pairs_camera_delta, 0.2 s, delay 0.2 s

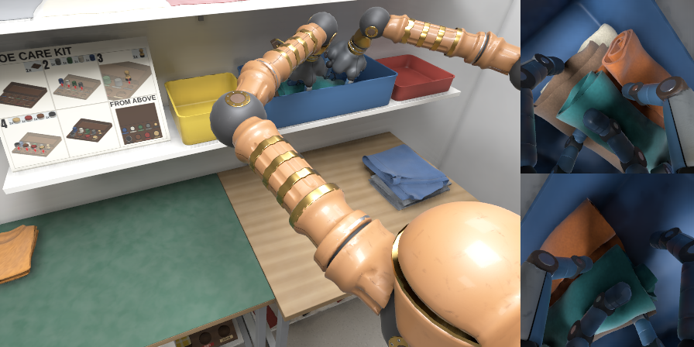R 247 -325 1188, -26 34 91, 31 92 -26, 73, tips 0 -42 179, 90 0 179, 0 50 179, 23 0 137. L 115 -296 1141, -16 29 94, -30 -93 23, 75, tips 0 42 179, 90 0 179, 0 -52 179, 23 0 137. Base. Camera 920, 1 -77 -64

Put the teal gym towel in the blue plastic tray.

R: position x=-1 y=-10 z=-8 rotation rx=+2.9 ry=-0.6 rz=+0.8 grip=+3 thumb thumb_x=+0 thumb_y=+1 thumb_z=+0 index index_x=+0 index_y=+0 index_z=+0 middle middle_x=+0 middle_y=+2 middle_z=+0 ring ring_x=+0 ring_y=+0 ring_z=+1 | L: position x=-2 y=-7 z=-1 rotation rx=+1.4 ry=-0.2 rz=+0.3 grip=+1 thumb thumb_x=+0 thumb_y=+0 thumb_z=+0 index index_x=+0 index_y=+0 index_z=+0 middle middle_x=+0 middle_y=-1 middle_z=+0 ring ring_x=+0 ring_y=+0 ring_z=+0
